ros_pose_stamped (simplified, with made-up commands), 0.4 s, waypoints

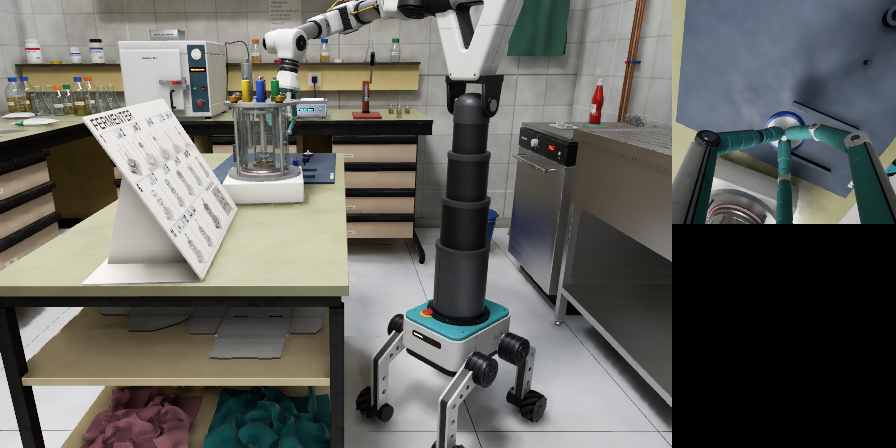R 350 -464 935, 21 3 -98, -65 75 -12, 2, tips 0 -7 198, 6 4 198, -6 4 199. Base. Camera 1223 870 1157, -61 -74 -30, -77 64 0
pose: {position: {x: 0.3500, y: -0.4644, z: 0.9347}, orientation: {x: -0.352, y: 0.930, z: -0.024, w: 0.106}}
gripper: {position: 0.0022}
thumb: {thumb_x: 0.0000, thumb_y: -0.0070, thumb_z: 0.1985}
index: {index_x: 0.0064, index_y: 0.0042, index_z: 0.1977}
middle: {middle_x: -0.0065, middle_y: 0.0044, middle_z: 0.1989}
base: {forward: 0.0000, left: 0.0000, turn_left: 0.000}

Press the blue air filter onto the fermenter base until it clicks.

pose: {position: {x: 0.3979, y: -0.3365, z: 0.9476}, orientation: {x: -0.342, y: 0.933, z: -0.021, w: 0.107}}
gripper: {position: 0.0105}
thumb: {thumb_x: 0.0000, thumb_y: 0.0070, thumb_z: 0.1935}
index: {index_x: -0.0116, index_y: -0.0068, index_z: 0.1897}
middle: {middle_x: 0.0126, middle_y: -0.0086, middle_z: 0.1899}
